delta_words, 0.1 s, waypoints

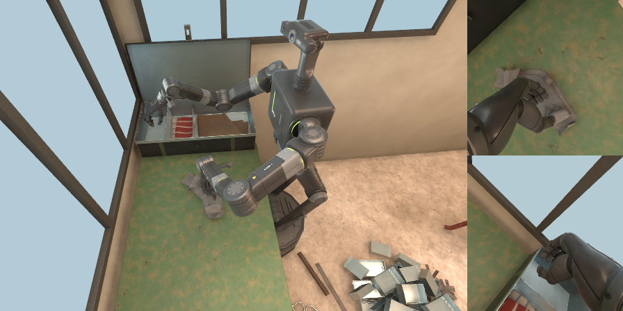R -396 869 935, -7 100 -2, -95 -7 -30, 17, tips 15 31 124, 21 63 125, 4 63 125, -13 63 122, -27 65 110. L -97 1065 631, 13 82 -56, 17 -58 -80, 41, tips 15 -19 125, 21 -75 125, 4 -75 125, -13 -75 122, -28 -78 109. Base. Camera 1933, 0 77 64, 100 0 0

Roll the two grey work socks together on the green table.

R right 0 tipaway 0 close 1t500499500i500500500m500501500r500500500l499499500 L right 1 up 4 near 3 tipaway 6 tipleft 1 open 4t500503500i500498500m500498500r500498500l500498500 B500500501
